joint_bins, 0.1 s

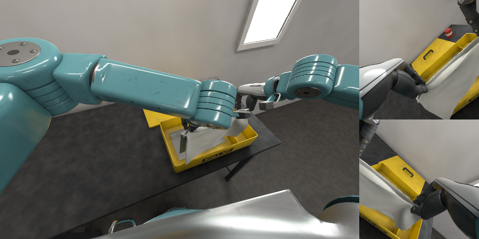R joints 78 83 -73 138 62 -67 51, 393 -296 288, 0 0 -100, 99 16 0, 3, tips 16 32 124, 21 49 125, 6 50 125. L joints 101 -9 -95 104 64 -102 121, 360 -99 287, 0 0 -100, -99 -16 0, 0, tips 17 -34 125, 22 -49 125, 4 -46 125. Torso joints 403. Base. Head -11 50. Camera 114 -15 635, 62 -13 -77, -20 -98 0

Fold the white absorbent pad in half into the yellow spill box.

126 123 127 123 125 129 128 0 128 128 128 128 128 128 128 128 128 127 130 126 124 126 131 124 0 128 128 128 128 128 128 128 128 128 128 128 128 128 128 128
